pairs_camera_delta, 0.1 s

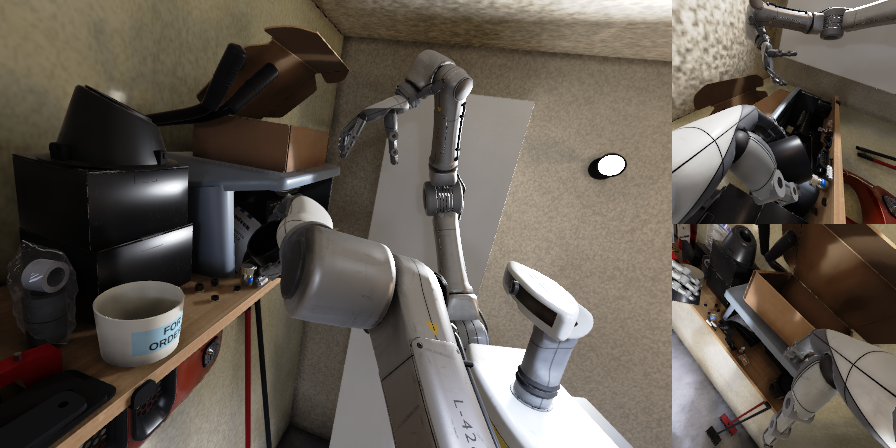R 80 -161 781, -15 95 26, -99 -13 -7, 104, tips 9 -10 133, 25 112 135, 7 113 135, -11 113 131. L -84 37 494, -61 33 72, -28 77 -58, 61, tips 12 -12 134, 25 -89 135, 6 -89 136, -12 -88 131. Camera 275, 15 -95 -27

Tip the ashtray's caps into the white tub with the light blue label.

R: position x=+0 y=+0 z=+0 | L: position x=-25 y=+0 z=-53 rotation rx=+6.5 ry=+2.5 rz=-7.1 grip=-15 thumb thumb_x=+0 thumb_y=-18 thumb_z=-2 index index_x=-1 index_y=+10 index_z=-1 middle middle_x=+0 middle_y=+7 middle_z=-1 ring ring_x=+0 ring_y=+3 ring_z=-1
